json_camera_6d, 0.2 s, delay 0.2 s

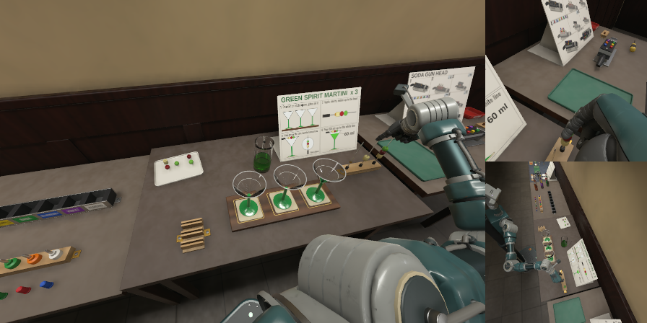R 532 -93 640, -16 34 93, 93 -27 26, 18, tips 15 24 124, 15 70 126, 7 43 74, -10 41 66, -22 40 59. Base. Head -38 46. Camera 1419, 0 -70 -72
{"arm": {"position": [0.532, -0.093, 0.640], "rotation": [-0.343, -0.898, 0.275, 0.926, -0.274, 0.260], "gripper": 0.018, "thumb": [0.015, 0.024, 0.124], "index": [0.015, 0.070, 0.126], "middle": [0.007, 0.043, 0.074], "ring": [-0.010, 0.041, 0.066], "little": [-0.022, 0.040, 0.059]}, "base": [0.000, 0.000, 0.000], "head": [-0.659, 0.799]}

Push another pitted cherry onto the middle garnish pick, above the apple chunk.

{"arm": {"position": [0.453, -0.124, 0.619], "rotation": [-0.378, -0.886, 0.267, 0.909, -0.300, 0.289], "gripper": 0.018, "thumb": [0.015, 0.024, 0.124], "index": [0.015, 0.070, 0.126], "middle": [0.007, 0.043, 0.073], "ring": [-0.010, 0.041, 0.066], "little": [-0.022, 0.040, 0.059]}, "base": [0.000, 0.000, 0.000], "head": [-0.656, 0.799]}
